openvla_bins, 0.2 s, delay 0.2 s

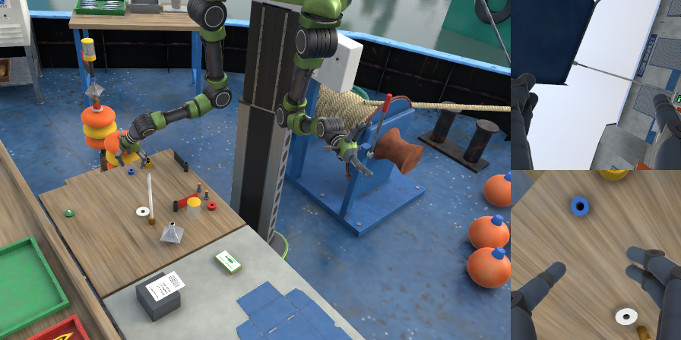R -550 -27 1965, -10 71 69, 99 1 13, 68, tips 0 -43 145, 12 42 146, -12 42 146. L 335 -63 1324, 30 5 -95, 10 99 9, 126, tips 0 75 145, 12 -74 147, -12 -74 147. Base. Camera 2178, 10 -77 -63

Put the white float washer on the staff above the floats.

143 158 103 126 108 108 138 128 128 128 128 128 128 128 128 128 128 128 128 128 128 128 255 128 128 128 128 128 128 128 128 128 128 128 128
